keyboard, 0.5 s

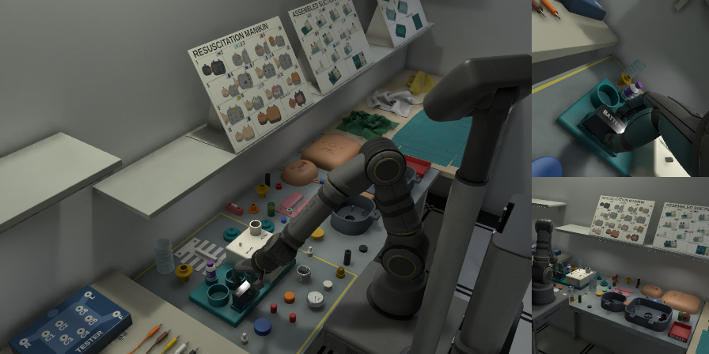R -60 943 892, -1 100 0, -79 -1 61, 24, tips 13 21 105, 20 57 106, 6 57 105. Base. Camera 1018, 0 55 84, 100 0 0

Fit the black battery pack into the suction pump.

> a1 r4 w1 q2 x17 thumb 1 13 -4 index -1 -7 -2 middle 0 -5 -2
